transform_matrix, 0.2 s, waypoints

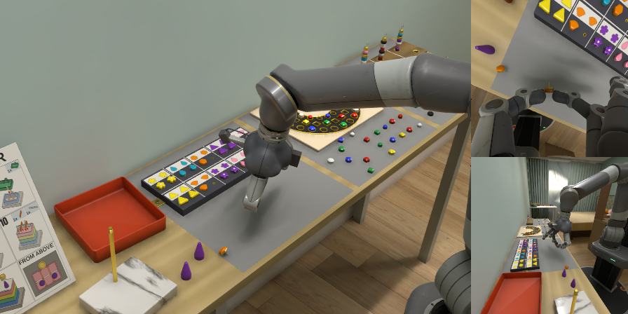R 518 -98 73, 14 -5 -99, 7 -100 6, 10, tips 0 -19 158, 30 114 166, 0 15 161, -30 119 162. Base. Camera 217 899 939, 27 -76 -59, -93 -37 5
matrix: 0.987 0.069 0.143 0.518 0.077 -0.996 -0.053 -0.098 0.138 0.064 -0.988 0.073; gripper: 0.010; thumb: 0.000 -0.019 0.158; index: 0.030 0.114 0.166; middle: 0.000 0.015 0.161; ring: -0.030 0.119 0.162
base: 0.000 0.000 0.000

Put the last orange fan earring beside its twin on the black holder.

matrix: 0.990 -0.138 0.009 0.538 -0.137 -0.989 -0.055 -0.108 0.017 0.053 -0.998 0.073; gripper: 0.000; thumb: 0.000 -0.016 0.157; middle: 0.000 0.011 0.159; ring: -0.030 0.119 0.163
